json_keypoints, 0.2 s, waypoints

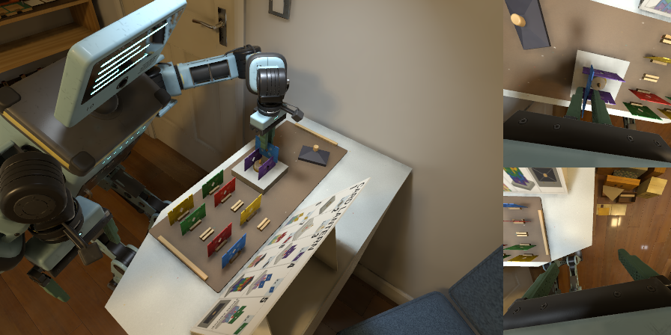R 422 -329 232, 0 0 -100, 0 -100 0, 110. L 527 228 119, 0 0 -100, -26 -97 0, 17. Base. Camera 782 -450 757, -28 64 -72, 90 43 3
{"right": {"points": [422.0, -328.6, 351.7, 421.9, -263.7, 231.7, 421.9, -393.7, 231.7]}, "left": {"points": [527.1, 227.7, 239.3, 522.7, 210.1, 119.2, 532.3, 246.0, 119.4]}, "base": [0.0, 0.0, 0.000]}

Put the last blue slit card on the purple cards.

{"right": {"points": [421.6, -328.6, 352.2, 421.7, -263.6, 232.2, 421.6, -393.6, 232.2]}, "left": {"points": [528.1, 218.8, 267.3, 522.1, 201.6, 147.2, 534.8, 236.5, 147.4]}}
